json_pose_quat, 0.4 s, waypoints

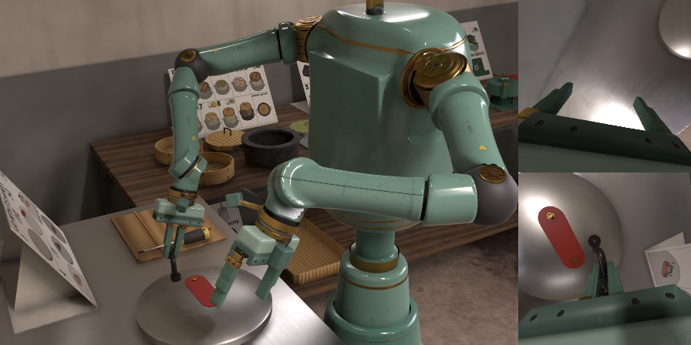R 494 -134 129, 35 16 -92, 93 -15 33, 11. L 521 326 299, 47 -8 -88, -84 -37 -41, 110. Base. Camera 874 1126 913, -40 -82 -41, -89 46 -3
{"right": {"position": [0.494, -0.134, 0.129], "rotation": [0.057, 0.736, 0.649, 0.186], "gripper": 0.011}, "left": {"position": [0.521, 0.326, 0.299], "rotation": [0.105, -0.797, 0.553, -0.219], "gripper": 0.110}, "base": [0.000, 0.000, 0.000]}

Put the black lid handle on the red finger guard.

{"right": {"position": [0.501, -0.069, 0.116], "rotation": [0.021, 0.658, 0.723, 0.210], "gripper": 0.000}}
